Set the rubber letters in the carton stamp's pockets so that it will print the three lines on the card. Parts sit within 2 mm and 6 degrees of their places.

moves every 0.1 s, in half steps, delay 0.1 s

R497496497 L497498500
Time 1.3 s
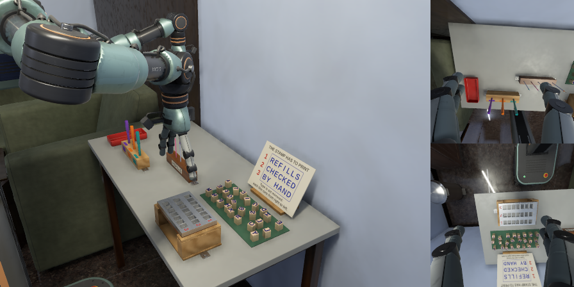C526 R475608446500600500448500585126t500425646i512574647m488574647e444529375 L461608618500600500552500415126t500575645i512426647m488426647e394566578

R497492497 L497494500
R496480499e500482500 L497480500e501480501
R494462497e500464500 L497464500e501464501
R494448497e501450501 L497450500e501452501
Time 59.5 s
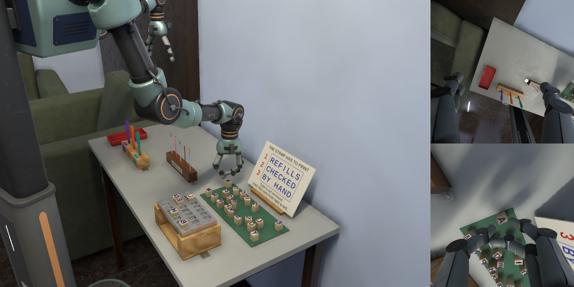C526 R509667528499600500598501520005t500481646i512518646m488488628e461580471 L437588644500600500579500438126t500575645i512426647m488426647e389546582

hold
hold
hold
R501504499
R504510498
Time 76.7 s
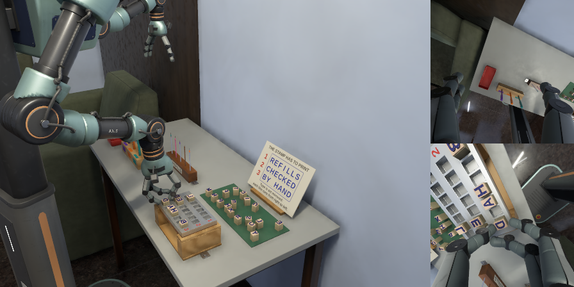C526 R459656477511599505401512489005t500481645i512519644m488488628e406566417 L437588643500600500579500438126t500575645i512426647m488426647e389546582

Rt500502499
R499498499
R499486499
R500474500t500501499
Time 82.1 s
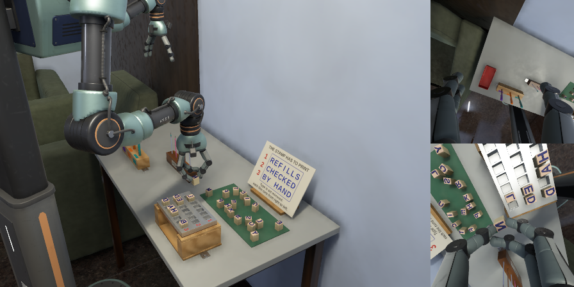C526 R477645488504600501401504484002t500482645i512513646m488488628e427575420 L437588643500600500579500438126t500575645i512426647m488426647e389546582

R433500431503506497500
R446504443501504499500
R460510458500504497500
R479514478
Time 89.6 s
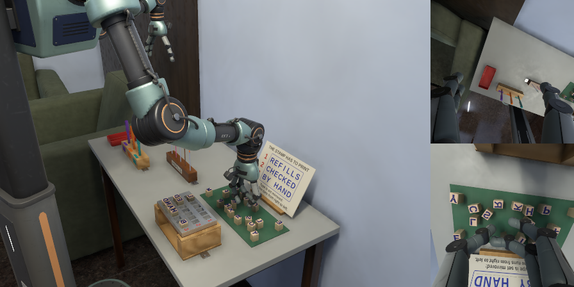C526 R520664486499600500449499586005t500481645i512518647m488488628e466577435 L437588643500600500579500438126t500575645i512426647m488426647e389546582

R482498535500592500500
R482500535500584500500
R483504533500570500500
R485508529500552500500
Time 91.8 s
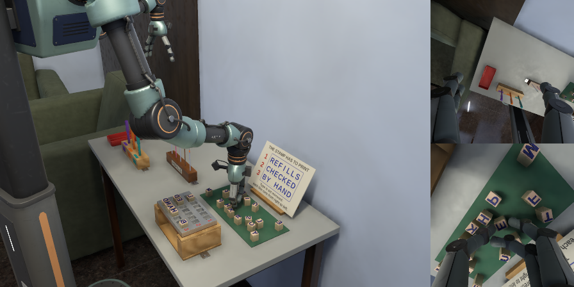C526 R514673498500600501529500596005t500481645i512518647m488488628e463581447 L437588643500600500579500438126t500575645i512426647m488426647e389546582

hold
Ri500497501
Ri500493498
Ri500493498
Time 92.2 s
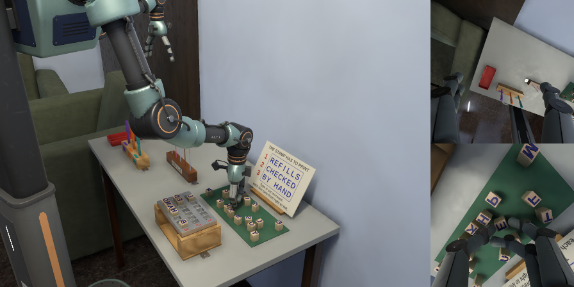C526 R514673498500600501529500596004t500481645i512516647m488488628e462581447 L437588643500600500579500438126t500575645i512426647m488426647e389546582

Ri500493497
Rt500501500i500493497
Rt500502500i500493497
Rt500504499i500493497
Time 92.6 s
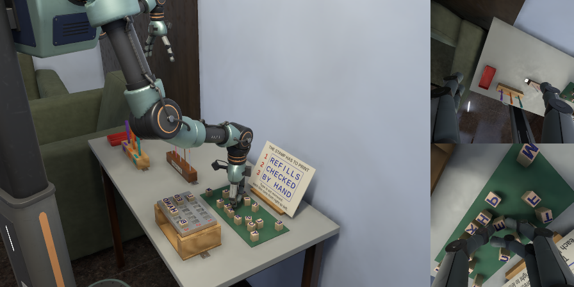C526 R514673498500600501529500596003t500479646i512511645m488488628e462581447 L437588643500600500579500438126t500575645i512426647m488426647e389546582

Rt500506499i500493497
Rt500507498
Rt500508497
hold
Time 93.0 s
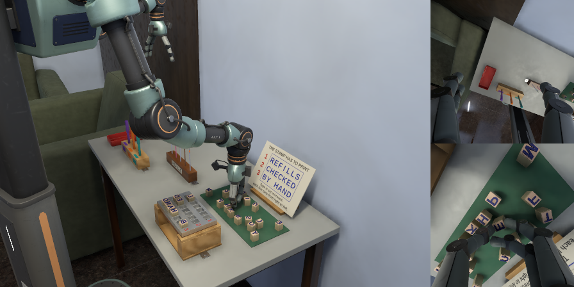C526 R514673498500600501529500596002t500480646i512511644m488488628e462581447 L437588643500600500579500438126t500575645i512426647m488426647e389546582

hold
R499484499
R497468497
R493448493499506499500
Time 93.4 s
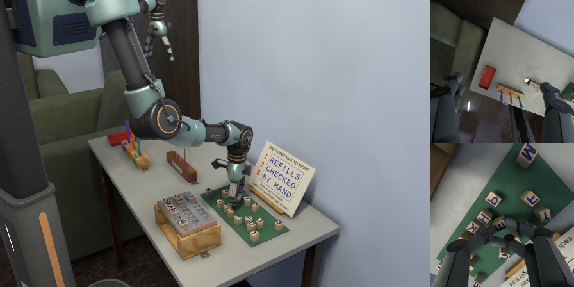C526 R514670498500600501529500596002t500481645i512512645m488488628e462580445 L437588644500600500579500438126t500575645i512426647m488426647e389546582

R485434484499514499500
R466430464500528500500
R448432445499544501500
R437436433497556503500
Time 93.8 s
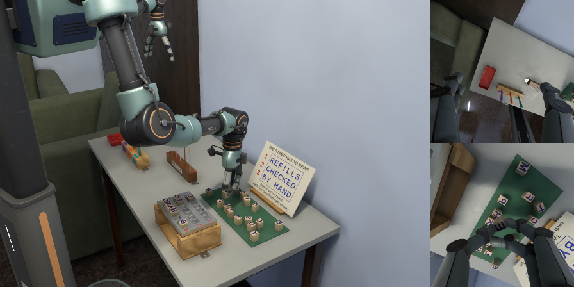C526 R508656491500600500549500587002t500481645i512512645m488488628e459578430 L437588643500600500579500438126t500575645i512426647m488426647e389546582

R431440427497562503500
R425454422499568501500
R424470420499568501500
R428484425499566504500
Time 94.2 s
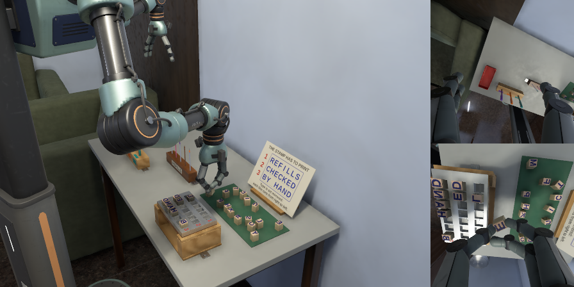C526 R492646474499600499584502554002t500481645i512512645m488488628e455567407 L437588643500600500579500438126t500575645i512426647m488426647e389546582

R434496430499564504500
R448504445500554503500
R461510460500544503500
R479514478499526501500
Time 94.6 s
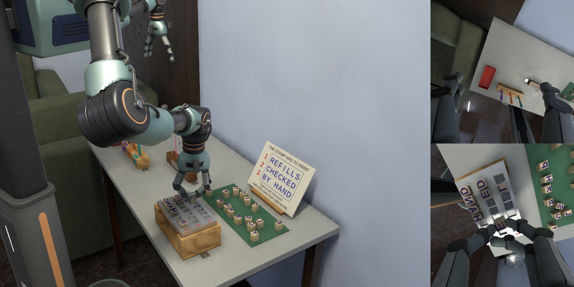C526 R481646462496600500599504516002t500481645i512512645m488488628e453556395 L437588643500600500579500438126t500575645i512426647m488426647e389546582

R491516492499510501500
hold
hold
R499500499
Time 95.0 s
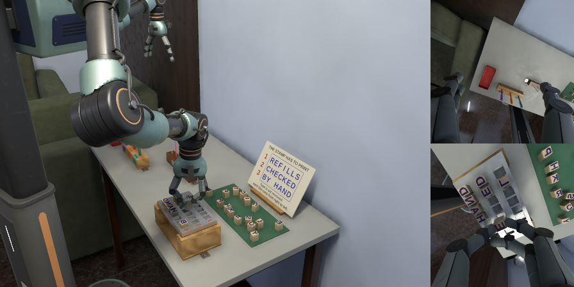C526 R480649461495600500599505512002t500481645i512512645m488488628e452557396 L437588644500600500579500438126t500575645i512426647m488426647e389546582

hold
hold
hold
R497502500
R497508500499502499500
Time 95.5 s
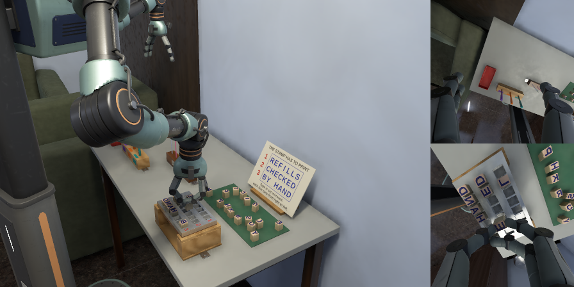C526 R480649461495600500599505512002t500481645i512512645m488488628e451557396 L437588643500600500579500438126t500575645i512426647m488426647e389546582

R499514499
R499518499
R500518500
R499518499
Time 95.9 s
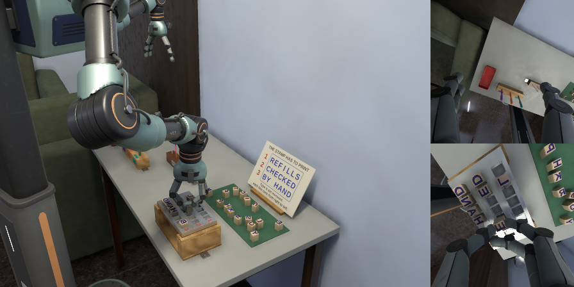C526 R480653461495600499599505511002t500481645i512512645m488488628e448560398 L437588643500600500579500438126t500575645i512426647m488426647e389546582

R499514499
R497510500
hold
R499500499
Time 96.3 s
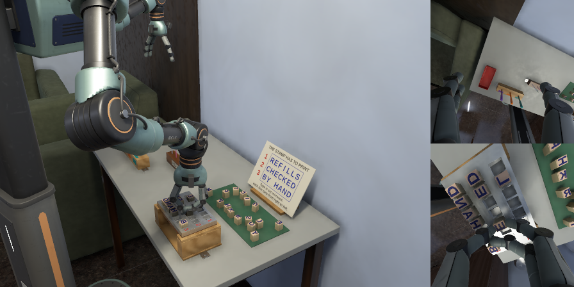C526 R480656461495600499599505511002t500481645i512512645m488488628e447562400 L437588643500600500579500438126t500575645i512426647m488426647e389546582

hold
hold
Rt500499500i500503499
hold
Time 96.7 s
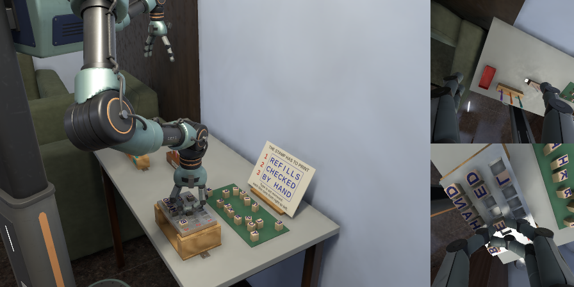C526 R480656461496600499599505511002t500481645i512513645m488488628e447562400 L437588643500600500579500438126t500575645i512426647m488426647e389546582

Ri500503499
Rt500501500i500503499
Rt500502500i500505501
Rt500501500i500503501
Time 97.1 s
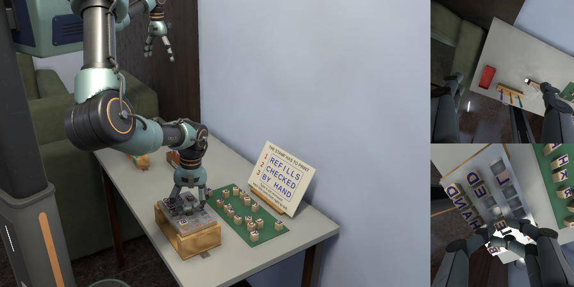C526 R480656461496600499599505511004t500481645i512517644m488488628e447562400 L437588643500600500579500438126t500575645i512426647m488426647e389546582

hold
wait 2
R499486499
R500474500t500501499
R508466500
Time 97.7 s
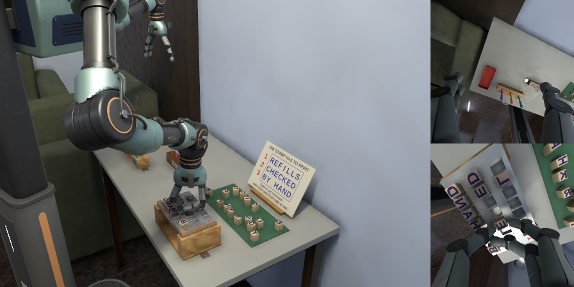C526 R480654461496600499599504511005t500481646i512518644m488488628e448560398 L437588643500600500579500438126t500575645i512426647m488426647e389546582

R522464496t500499500i500499501
R549476493501502499500t500499501
R577490492
R599498489500504497500i500500501
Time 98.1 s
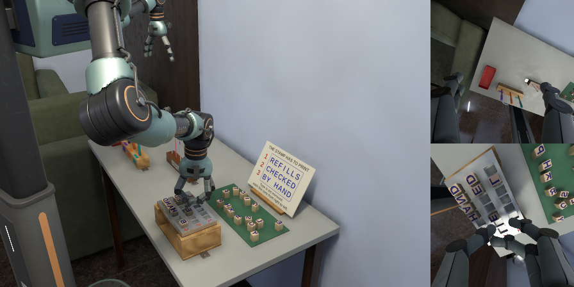C526 R488648460496600499599504510005t500481646i512518645m488488628e462554396 L437588643500600500579500438126t500575645i512426647m488426647e389546582

R604506489500504497500i500500501
R601524489501504496500
R597540488501504496500
R580550489500504497500
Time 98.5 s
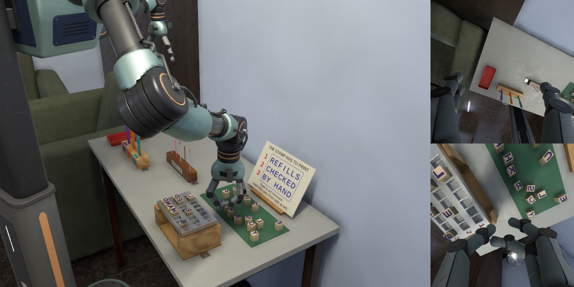C526 R511652458498600500600502507005t500480646i512518646m488488628e472556402 L438588643500600500579500438126t500575645i512426647m488426647e389546582

R570554491501504496500
R551548494501504496500
R535540497
R517530499
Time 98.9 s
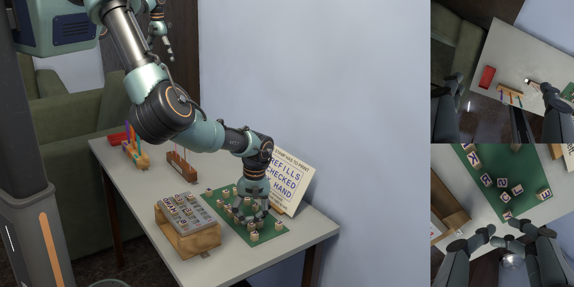C526 R525663456499600500600501504005t500481646i512518646m488488628e473564413 L437588643500600500579500438126t500575645i512426647m488426647e389546582

R501520499
hold
R497500500
hold
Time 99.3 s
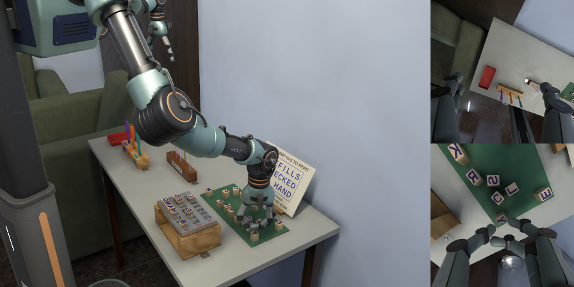C526 R527667456500600500600500504005t500481646i512518646m488488628e472566416 L437588643500600500579500438126t500575645i512426647m488426647e389546582

hold
hold
R497502500
R499510501
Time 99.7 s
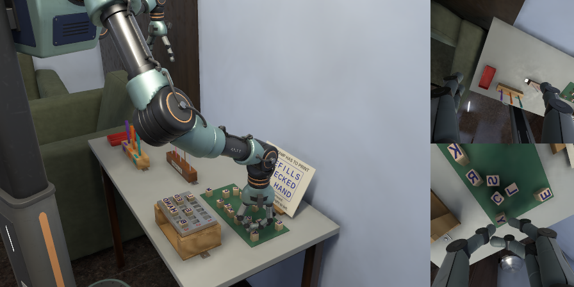C526 R527668456500600500600500504005t500481646i512518646m488488628e472566416 L437588643500600500579500438126t500575645i512426647m488426647e389546582

R499518501
R499522499
R500518500
R499510501
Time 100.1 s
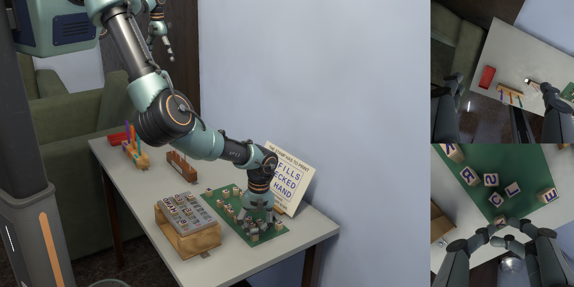C526 R527673457500600500600500504005t500481646i512518646m488488628e472569420 L437588643500600500579500438126t500575645i512426647m488426647e389546582

hold
R499498499
hold
hold
R499498499i500493498
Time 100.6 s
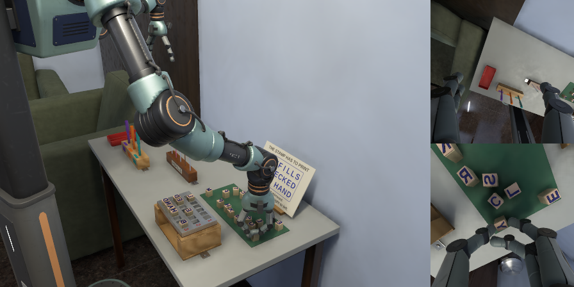C526 R527673457500600500600500504005t500480646i512518646m488488628e472569421 L437588643500600500579500438126t500575645i512426647m488426647e389546582

hold
Ri500494498
Rt500501499i500494498
Rt500502499i500494498
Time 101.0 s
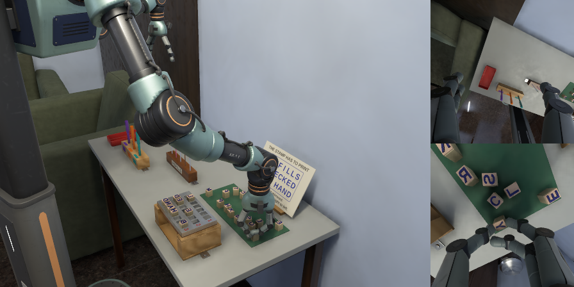C526 R527673457500600500600500504003t500480646i512513645m488488628e472569421 L437588643500600500579500438126t500575645i512426647m488426647e389546582

Rt500503498
Rt500505498
Rt500506498
Rt500507498
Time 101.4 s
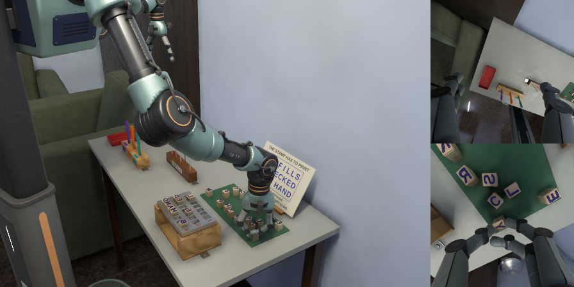C526 R527673457500600500600500504002t500480645i512512645m488488628e472569421 L437588643500600500579500438126t500575645i512426647m488426647e389546582

hold
hold
R497484500
R496466499
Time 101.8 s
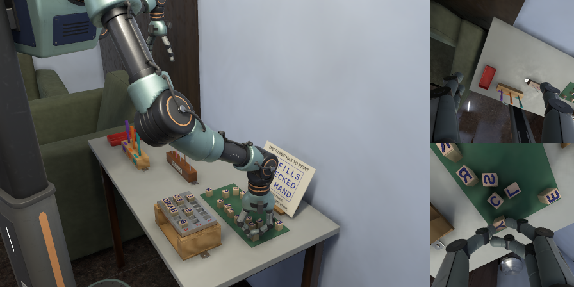C526 R527672457500600500600500504002t500481645i512513645m488488628e472569420 L437588643500600500579500438126t500575645i512426647m488426647e389546582

R490442496
R476422497
R450412496
R423414493500498503500
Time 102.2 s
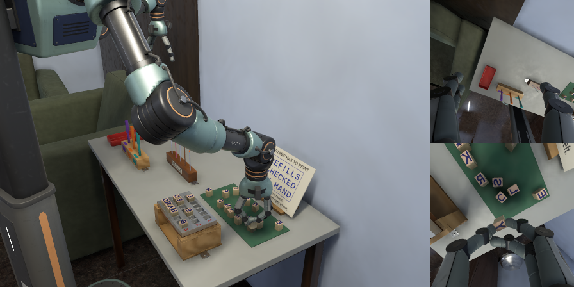C526 R522657456501600500600499504002t500482645i512513645m488488628e474558406 L438588643500600500579500438126t500575645i512426647m488426647e389546582

R408430492500496503500
R399446493499496504500
R389470492499496504500
R380488489499494504500
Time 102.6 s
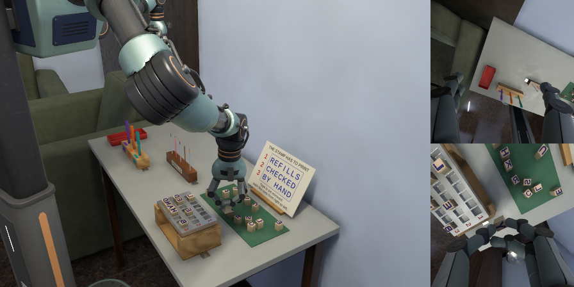C526 R500645454498600499600502508002t500482645i512513645m488488628e474543393 L437588643500600500579500438126t500575645i512426647m488426647e389546582

R389496489502496504500
R396498490500496503500
R419504492500496503500
R440508495
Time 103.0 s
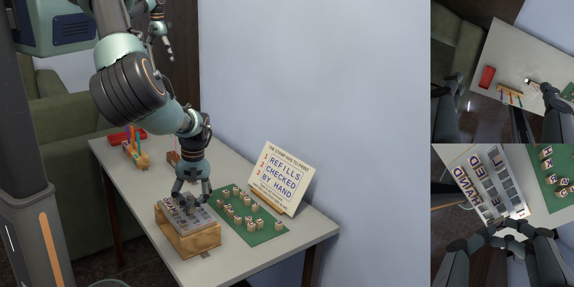C526 R479646452496600499599504511002t500482645i512513645m488488628e460545388 L437588643500600500579500438126t500575645i512426647m488426647e389546582

R467514497500498503500
R489516498
R497512500
hold
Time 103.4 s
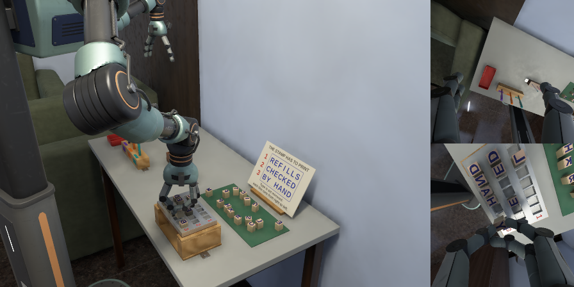C526 R474649452495600499599505512002t500482645i512513645m488488628e452548389 L437588643500600500579500438126t500575645i512426647m488426647e389546582

R499498499
hold
hold
hold
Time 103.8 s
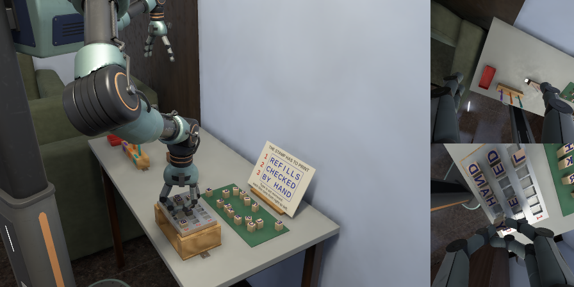C526 R474649452495600499599505512002t500482645i512513645m488488628e452548389 L437588643500600500579500438126t500575645i512426647m488426647e389546582

hold
R499500499503500494500
R497502497505500491500
R494504497504500493500
R496506499504502496500
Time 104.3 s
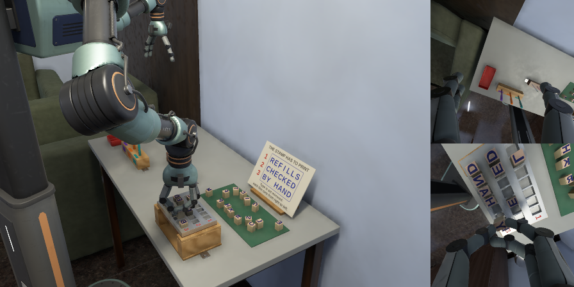C526 R474649451499600502599501512002t500482645i512513645m488488628e450548388 L437588643500600500579500438126t500575645i512426647m488426647e389546582

R497510500
R499516499
R500520500
R499518501
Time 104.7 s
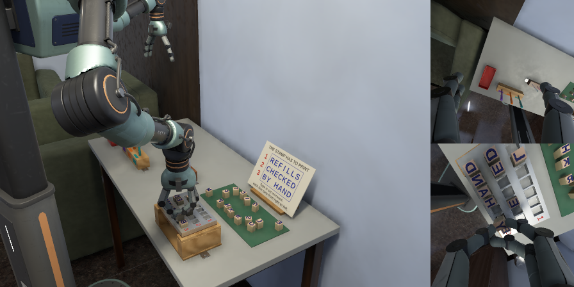C526 R474652452500600503599500511002t500482645i512513645m488488628e447550390 L437588643500600500579500438126t500575645i512426647m488426647e389546582

R499514499
R499510499
R499506499
hold
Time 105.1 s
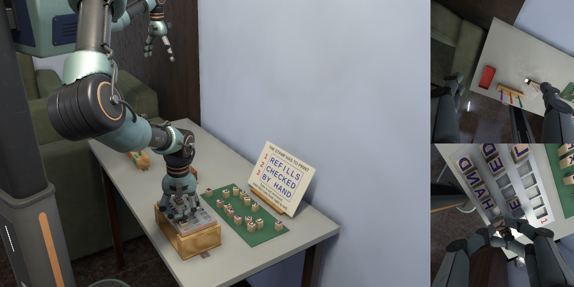C526 R474656452500600503599500511002t500482645i512513645m488488628e445552391 L437588643500600500579500438126t500575645i512426647m488426647e389546582

hold
Rt500499501i500504500
Ri500503499
Ri500503499
